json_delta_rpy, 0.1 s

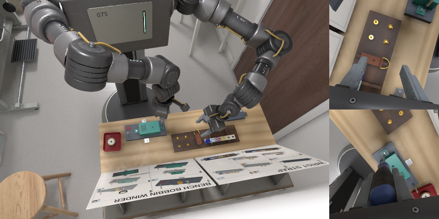R 388 98 175, 0 0 -100, 90 -43 0, 29. L 461 266 93, 2 -42 -91, -100 -3 0, 60. Base. Camera 753 -26 1002, -41 15 -90, 24 97 5

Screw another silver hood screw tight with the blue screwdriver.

{"right": {"position": {"x": -0.1, "y": 0.3, "z": 0.4}, "rotation": {"roll": -0.2, "pitch": -0.3, "yaw": 12.0}, "grip": 0.01}}
